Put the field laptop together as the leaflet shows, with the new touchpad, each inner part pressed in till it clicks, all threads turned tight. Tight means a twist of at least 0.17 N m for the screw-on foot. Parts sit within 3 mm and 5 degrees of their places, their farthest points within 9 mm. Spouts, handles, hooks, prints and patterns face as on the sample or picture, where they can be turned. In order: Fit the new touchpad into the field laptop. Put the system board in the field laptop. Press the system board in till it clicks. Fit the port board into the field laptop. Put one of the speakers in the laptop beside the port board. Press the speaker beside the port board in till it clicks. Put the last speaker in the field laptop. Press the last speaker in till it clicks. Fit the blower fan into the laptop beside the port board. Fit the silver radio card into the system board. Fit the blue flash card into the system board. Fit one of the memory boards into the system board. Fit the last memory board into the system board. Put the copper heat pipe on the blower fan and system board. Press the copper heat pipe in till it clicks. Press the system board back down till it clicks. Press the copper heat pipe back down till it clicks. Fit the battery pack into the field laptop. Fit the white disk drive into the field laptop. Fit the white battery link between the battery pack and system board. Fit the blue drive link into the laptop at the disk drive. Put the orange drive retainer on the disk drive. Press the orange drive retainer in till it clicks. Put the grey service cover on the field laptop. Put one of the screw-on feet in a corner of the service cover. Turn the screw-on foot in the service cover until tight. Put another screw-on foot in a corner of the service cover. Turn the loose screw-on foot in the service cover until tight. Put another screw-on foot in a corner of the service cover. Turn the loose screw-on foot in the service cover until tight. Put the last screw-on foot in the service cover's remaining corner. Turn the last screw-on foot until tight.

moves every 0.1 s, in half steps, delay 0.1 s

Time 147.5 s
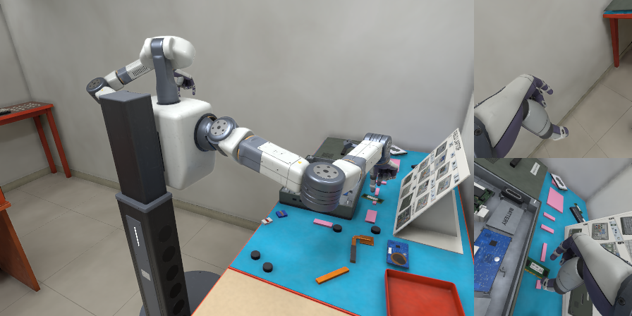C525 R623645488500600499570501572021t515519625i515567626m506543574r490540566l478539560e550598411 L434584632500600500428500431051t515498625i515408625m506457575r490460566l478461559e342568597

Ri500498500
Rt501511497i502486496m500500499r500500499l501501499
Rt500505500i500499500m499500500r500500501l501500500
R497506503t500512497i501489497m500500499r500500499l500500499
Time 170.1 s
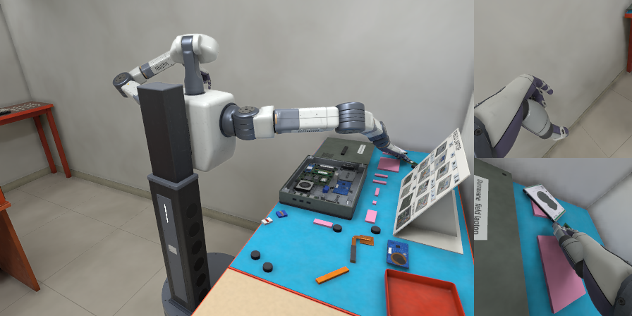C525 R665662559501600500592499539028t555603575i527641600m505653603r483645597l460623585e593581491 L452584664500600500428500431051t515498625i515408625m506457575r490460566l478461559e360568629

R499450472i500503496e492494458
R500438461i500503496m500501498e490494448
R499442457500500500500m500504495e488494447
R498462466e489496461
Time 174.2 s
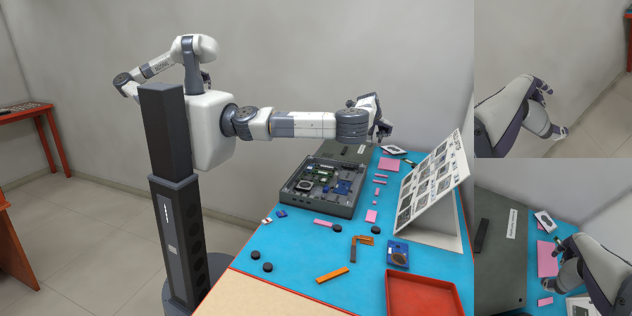C525 R642625554501600500582499557026t515519625i515576626m506544575r490540566l479539559e585579465 L452584664500600500428500431051t515498625i515408625m506457575r490460566l478461559e360568629

R403412518499472503500t500509500i500493500
R401414519500472500500t500505500i500496500
R401416519500472500500t501503499i501493498m500500499r500500499
R400416520501472502500t500503500i500497500m501500500r500501500
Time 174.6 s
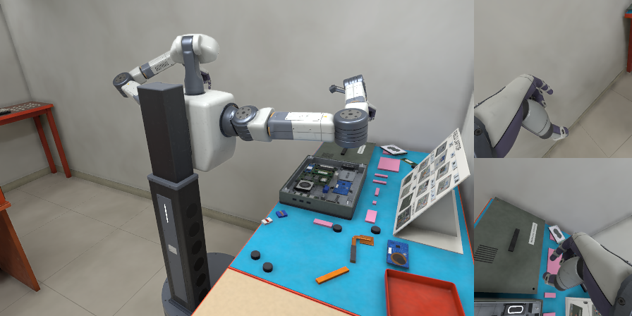C525 R623608557501600500570499571014t515527624i515567626m506544574r490540566l479539559e583579462 L452584664500600500428500431051t515498625i515408625m506457575r490460566l478461559e360568629

R398416521499472503500t500503499i500495499e501476506
R396418522499472503500t500507499i500494499m500500498r500500498l500500498e503470512
R396420522498472501500t500501500i500501500m499500500r500500501l500500501e505466515
R398428521499472503500r500500501l500500501
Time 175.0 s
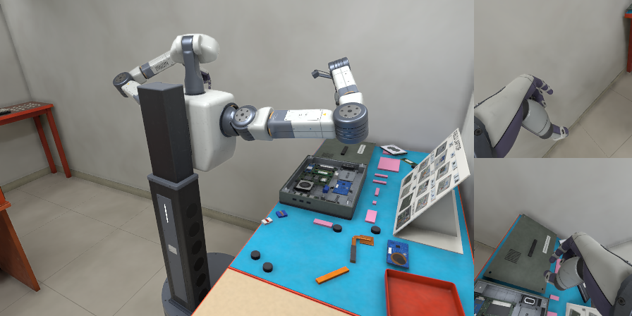C525 R606594560501600500558499581006t515531624i516561625m506544573r490540565l479539558e583576463 L452584664500600500428500431051t515498625i515408625m506457575r490460566l478461559e360568629

R410444520501474502500t500497501i499504501m500500501
R432464514501480502500
R462482508
hold
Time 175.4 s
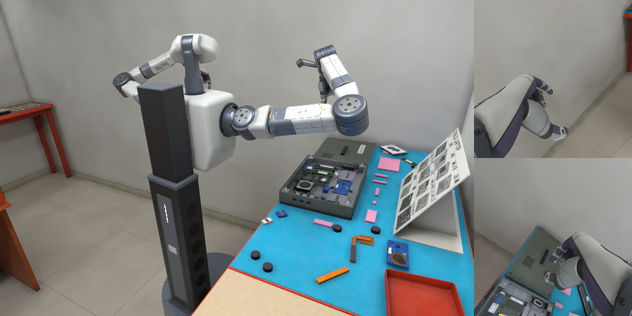C525 R590584564501600500545499589010t515529624i515564626m506544574r490541566l478539560e584571466 L452584664500600500428500431051t515498625i515408625m506457575r490460566l478461559e360568629

R498500501
hold
hold
B500500504
B500500515
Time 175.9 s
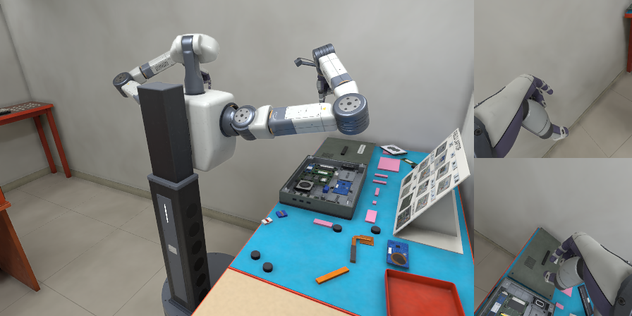C525 R589584564500600500544500590010t515529625i515565626m506544574r490541566l478539560e584570467 L451584664500600500428500430051t515498625i515408625m506457575r490460566l478461559e360568629

B500500531
B500500547
B500500560
B500500569
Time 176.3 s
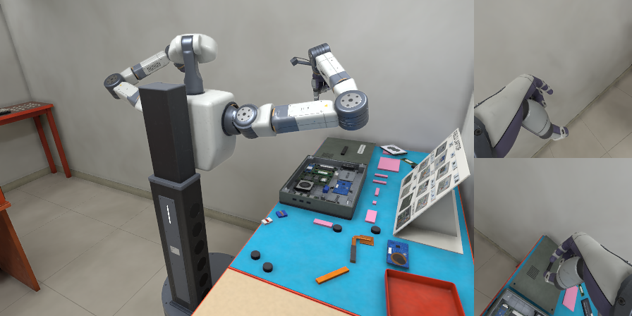C525 R584584577500600500535500594010t515529625i515565626m506544574r490541566l478539560e588570477 L437584663500600500435500424051t515498625i515408625m506457575r490460566l478461559e352568622

B500500573
B500500571
B500500567
B500500557
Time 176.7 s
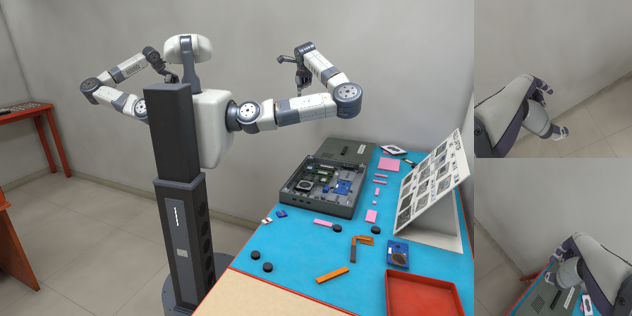C525 R570584603500600500515500599010t515529625i515565626m506544574r490541566l478539560e594570506 L408584657500600500452500412051t515498625i515408625m506457575r490460566l478461559e333568599

B500500545
B500500529
B500500512
hold
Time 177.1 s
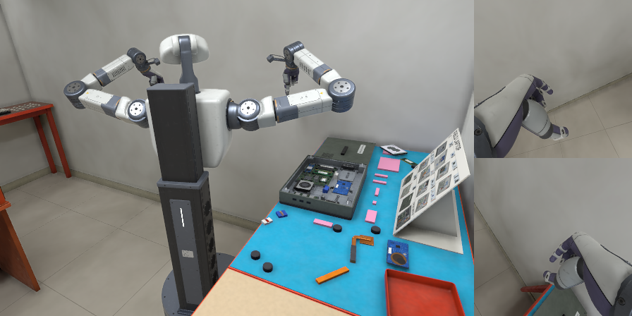C525 R559584616500600500504500600010t515529625i515565626m506544574r490541566l478539560e595570525 L393584651500600500463500407051t515498625i515408625m506457575r490460566l478461559e324568582

hold
hold
hold
hold
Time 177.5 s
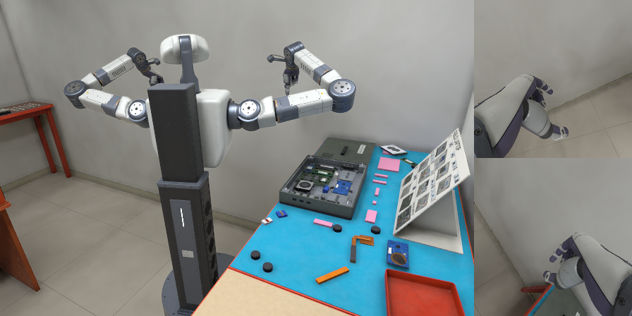C525 R560584616500600500504500600010t515529625i515565626m506544574r490541566l478539560e595570525 L393584651500600500463500407051t515498625i515408625m506457575r490460566l478461559e324568582

R524498490500506500500
R551498478500514500500
R588504462500524500500
R610516452500530500500
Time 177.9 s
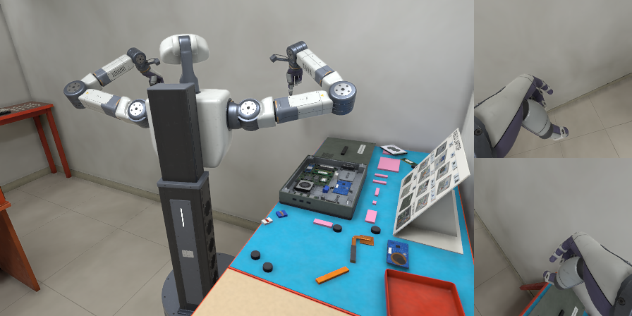C525 R565584614500600500509500600010t515529625i515565626m506544574r490541566l478539560e595572523 L393584651500600500463500407051t515498625i515408625m506457575r490460566l478461559e324568582

R624528448500532500500
R625536447500532500500
R624540448499532498500
R621542447499532498500
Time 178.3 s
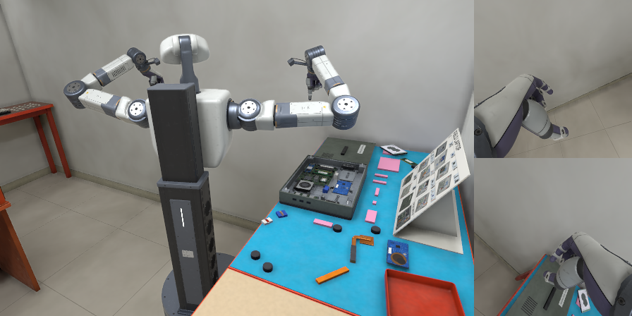C525 R592590603500600500533500595010t515529625i515565626m506544574r490541566l478539560e595585510 L393584651500600500463500407051t515498625i515408625m506457575r490460566l478461559e324568582

R619544448499532498500e487548460
R619548448500534500500
R618548451500532500500
R620552450499532498500
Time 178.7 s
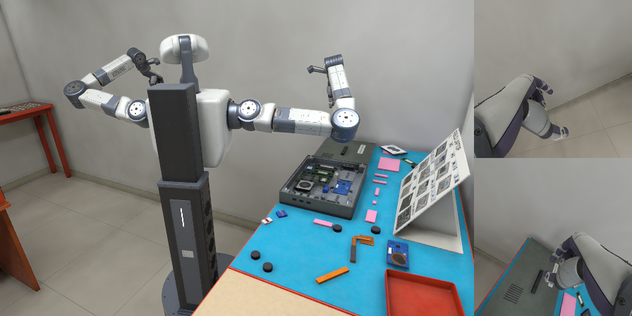C525 R612597594499600500550500587010t515529625i515565626m506544574r490541566l478539560e593592504 L393584651500600500463500407051t515498625i515408625m506457575r490460566l478461559e324568582

R618550451499532498500
R615552450499532498500e490518478
R615554450499532498500e493518488
R616558451499532498500
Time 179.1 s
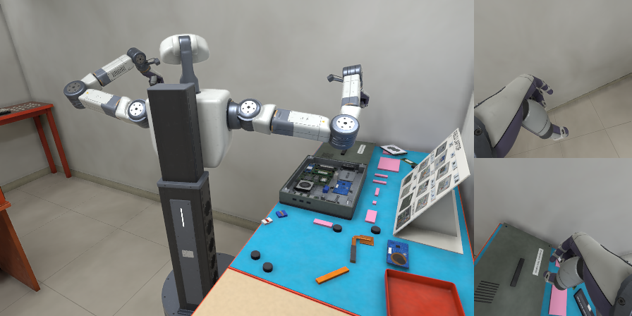C525 R637609583500600500569501572010t515529625i515565626m506544574r490541566l478539560e590597498 L393584651500600500463500407051t515498625i515408625m506457575r490460566l478461559e324568582

R617558453502530499500
R614560452500530500500
R614562450499530498500
R613562453499530498500e509490520
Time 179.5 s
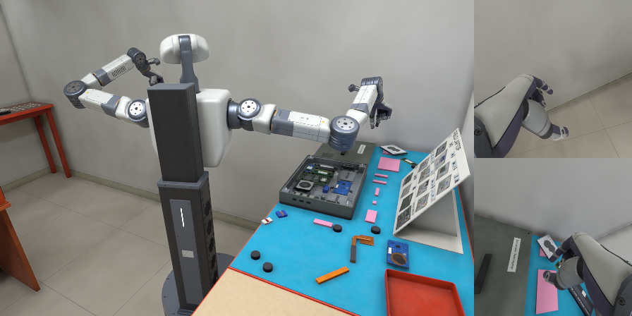C525 R657619575499600500581501559010t515529625i515565626m506544574r490541566l478539560e590596497 L393584651500600500463500407051t515498625i515408625m506457575r490460566l478461559e324568582

R613566455501530497500
R610568456501530497500
R606572458499528498500
R601570460499526498500
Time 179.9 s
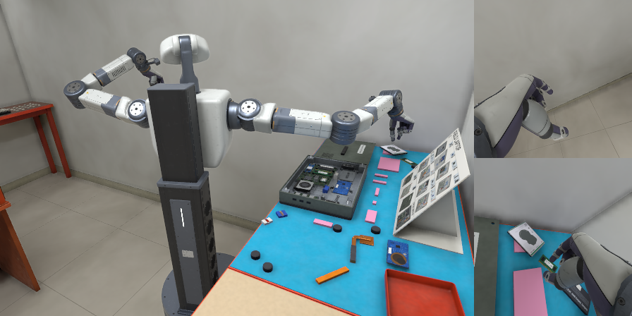C525 R681634565499600500592501540010t515529625i515565626m506544574r490541566l478539560e593591505 L393584651500600500463500407051t515498625i515408625m506457575r490460566l478461559e324568582

R584562468501522497500
R564550476501518497500
R536530488501510497500
hold
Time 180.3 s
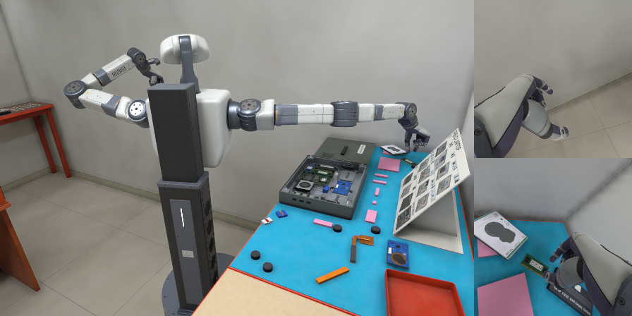C525 R693644559499600500596501529010t515529625i515565626m506544574r490541566l478539560e596584519 L393584651500600500463500407051t515498625i515408625m506457575r490460566l478461559e324568582

hold
hold
hold
hold
R500512509
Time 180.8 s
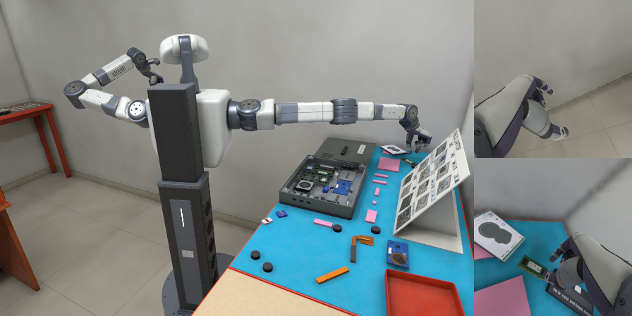C525 R694644559500600500596500529010t515529625i515565626m506544574r490541566l478539560e596583519 L393584651500600500463500407051t515498625i515408625m506457575r490460566l478461559e324568582

R496526517500502500500
R495542524
R494550527500502500500e500516526 Le501500502
R497544519
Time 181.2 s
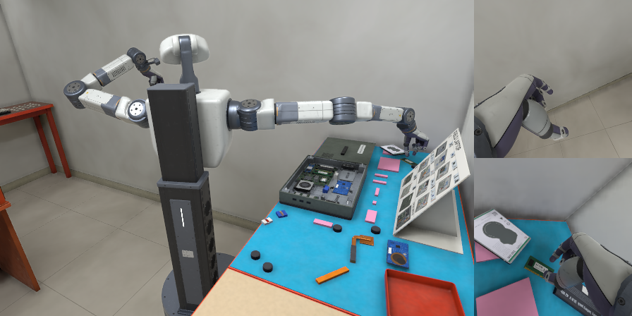C525 R693651563500600500596500528010t515529625i515565626m506544574r490541566l478539560e596584524 L393584651500600500463500407051t515498625i515408625m506457575r490460566l478461559e324568582

R499534507
R501520502
R500512500
R500506500
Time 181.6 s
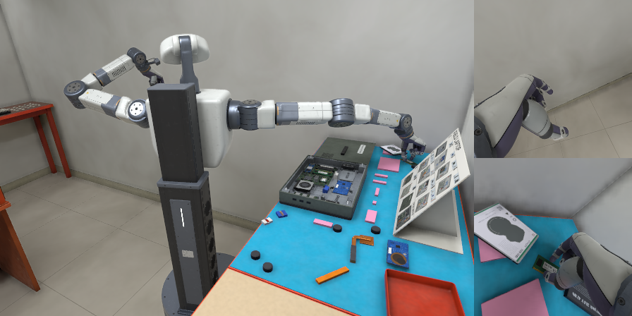C525 R693656564500600500596500528010t515529624i515565626m506544574r490541566l478539560e596587526 L393584651500600500463500407051t515498625i515408625m506457575r490460566l478461559e324568582

hold
hold
Rt500506500i501494500
hold
R500504500i501494500
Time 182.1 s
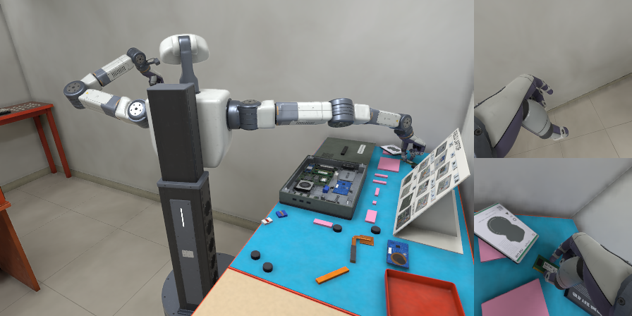C525 R693656564500600500596500528009t515530625i515563626m506544574r490541566l478539560e596587526 L393584651500600500463500407051t515498625i515408625m506457575r490460566l478461559e324568582

hold
Rt501507498i501493498r500500499l501500499
Rt501511496i502489496m500500497r500500497l501500497
Rt501514495i502487495
Rt501514496m500500497r500500497
Rm500500497r500500497l501500497
Rm500500497
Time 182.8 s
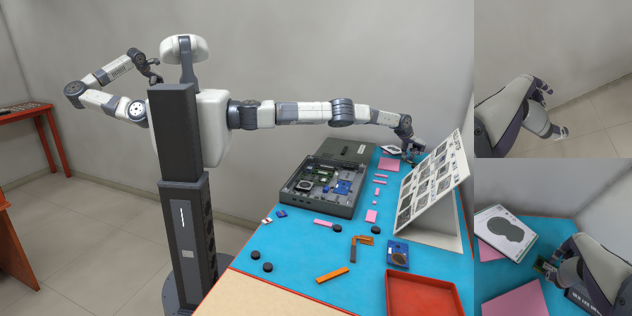C525 R693656564500600500596500527007t515531625i516560626m506544571r490540563l479539557e596587526 L393584651500600500463500407051t515498625i515408625m506457575r490460566l478461559e324568582

Rm500500497r500500497
Rm500500497r500500497l500500498
hold
Rm500500497r500501497l500500498
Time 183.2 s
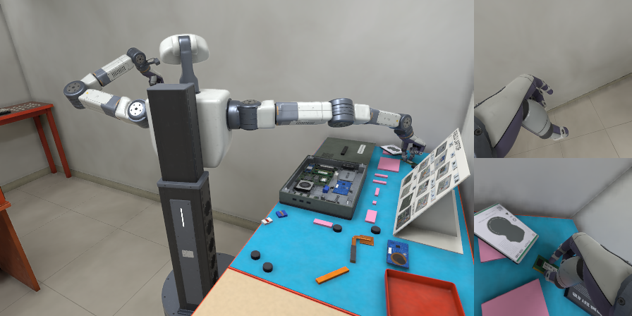C525 R693656564500600500596500528007t515531625i516560626m506544567r490540559l479539553e596587526 L393584651500600500463500407051t515498625i515408625m506457575r490460566l478461559e324568582

hold
Rm500500497l500501498
hold
Rm500501498r499501499
hold
Rr500501499l500501500
R500500500
R500494500
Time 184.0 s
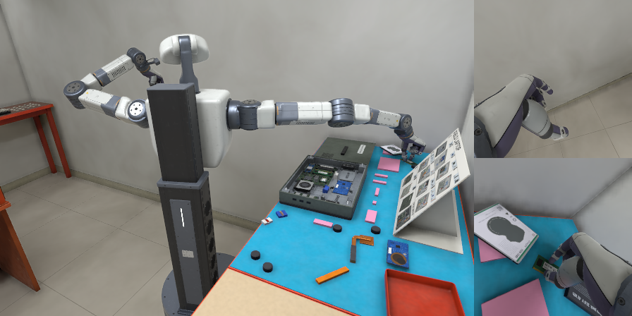C525 R693656564500600500596500528007t515531625i516560626m507545563r490542556l478541551e596587526 L393584651500600500463500407051t515498625i515408625m506457575r490460566l478461559e324568582

R492474501500494500500
R476444506500482500500
R449428514500458500500
R418430523500430500500
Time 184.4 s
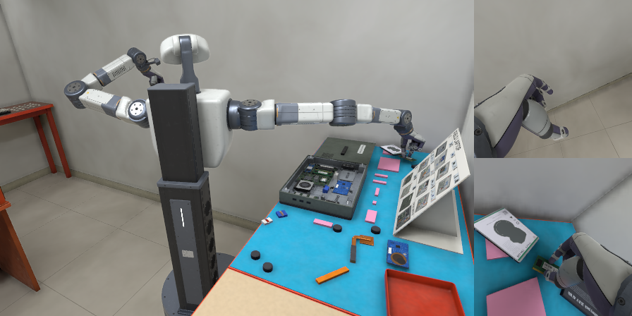C525 R690649565500600500594500535007t515531625i516560626m507545563r490542556l478541551e596585521 L393584651500600500463500407051t515498625i515408625m506457575r490460566l478461559e324568582

R396444526500410500500
R387454530501402502500
R383462532501400502500
R382468534501398502500
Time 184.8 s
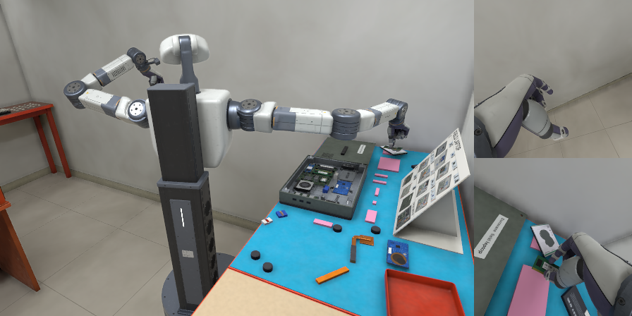C525 R668638571500600500553500585007t515531625i516560626m507545563r490542556l478541551e592590500 L393584651500600500463500407051t515498625i515408625m506457575r490460566l478461559e324568582

R383472532501400502500
R384474533501400502500
R383476532499400503500
R384476533499398503500
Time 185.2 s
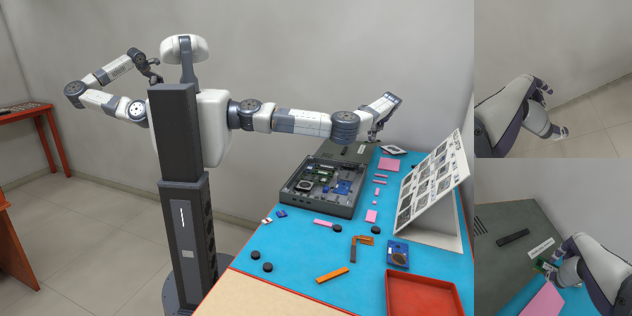C525 R646633577501600500491500600007t515531625i516560626m507545563r490542556l478541551e591591499 L393584651500600500463500407051t515498625i515408625m506457575r490460566l478461559e324568582

R382478534500398504500
R382480534500398504500
R382484534499400503500
R382484534499400503500
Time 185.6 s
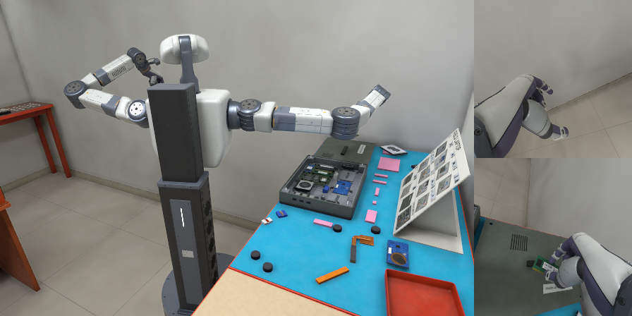C525 R624628583501600500431501573007t515531625i516560626m507545563r490542556l478541551e593588505 L393584651500600500463500407051t515498625i515408625m506457575r490460566l478461559e324568582

R383486532499400503500
R383488532499400503500
R383490532499400503500
R382490534497400503500
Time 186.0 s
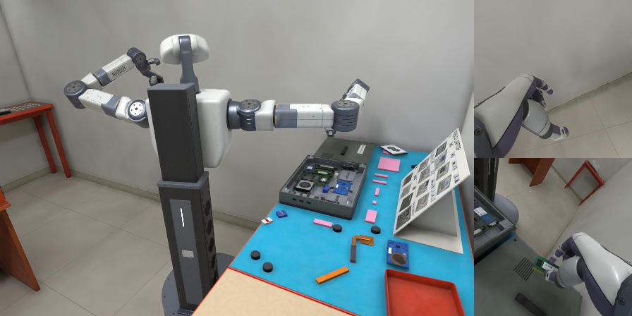C525 R602626588501600501401501516007t515531625i516560626m507545563r490542556l478541551e596584515 L393584651500600500463500407051t515498625i515408625m506457575r490460566l478461559e324568582

R382492534497400503500e504466579
R382494534499400503500e502464584
R383494532498400501500e497464589
R383496532498402501500e490462598
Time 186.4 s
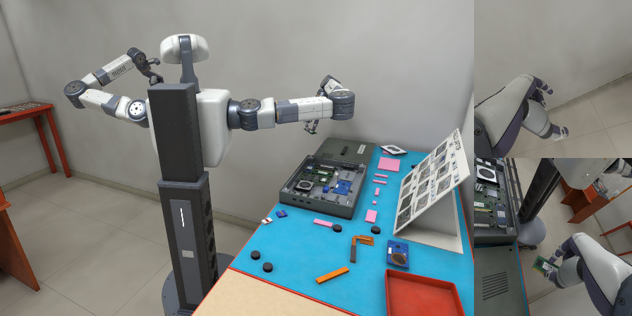C525 R583624594501600500409501459007t515531625i516560626m507545563r490542556l478541551e596579526 L393584651500600500463500407051t515498625i515408625m506457575r490460566l478461559e324568582

R383498532498402501500
R385502533499402503500
R385506531499402503500
R387510532500404500500e457470617
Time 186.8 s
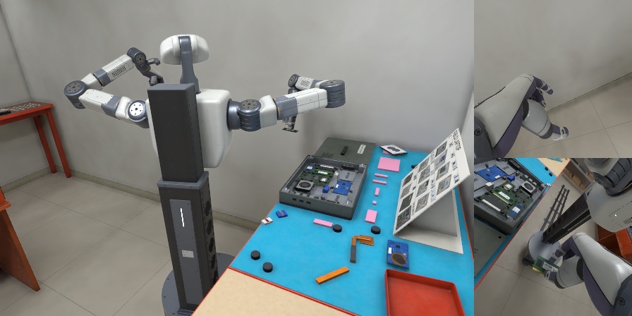C525 R557624600500600500461500408007t515531625i516560626m507545563r490542556l478541551e592571551 L393584651500600500463500407051t515498625i515408625m506457575r490460566l478461559e324568582

R396516528500412500500e451460607
R416520522500430500500e454468585
R445518513501454502500e469482553
R475510507501478502500
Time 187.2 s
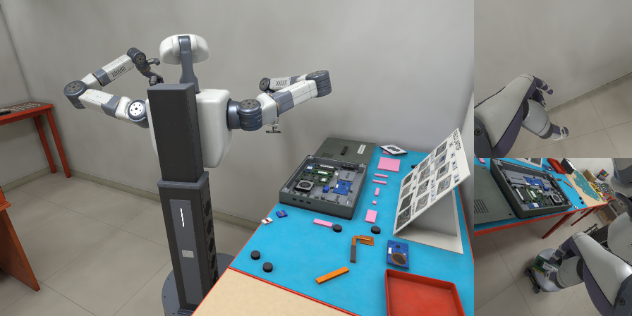C525 R541627604501600500506500400007t515531625i516560626m507545563r490542556l478541551e585566566 L393584651500600500463500407051t515498625i515408625m506457575r490460566l478461559e324568582

hold
hold
hold
B500500499
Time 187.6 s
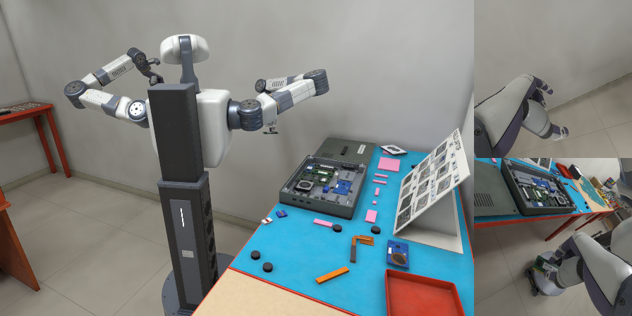C525 R540628605500600500512500401007t515531625i516560626m507545563r490542556l478541551e582565569 L393584651500600500463500407051t515498625i515408625m506457575r490460566l478461559e324568582

B500500493
B500500482
B500500468
B500500455
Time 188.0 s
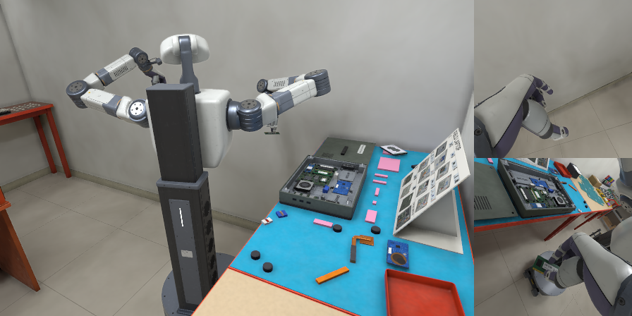C525 R543628601500600500507500400007t515531625i516560626m507545563r490542556l478541551e585565563 L399584654500600500458500409051t515498625i515408625m506457575r490460566l478461559e327568588

B500500443
B500500434
B500500427
B500500424
